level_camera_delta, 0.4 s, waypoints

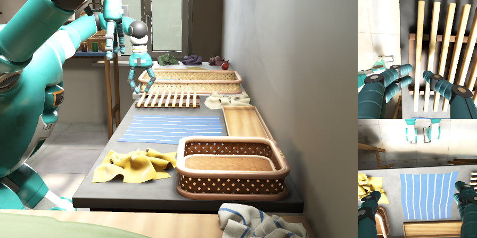R -191 140 1216, 0 100 0, 4 0 100, 126, tips 0 -75 146, 12 74 147, -12 74 147. L -146 334 1603, 4 100 0, 100 -4 -5, 18, tips 0 18 145, 12 -17 146, -12 -17 146. Base. Camera 391, 0 27 96, 100 0 0

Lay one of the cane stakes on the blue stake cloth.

L500515501500500495494t500498500i500502500m500502500 B500500500
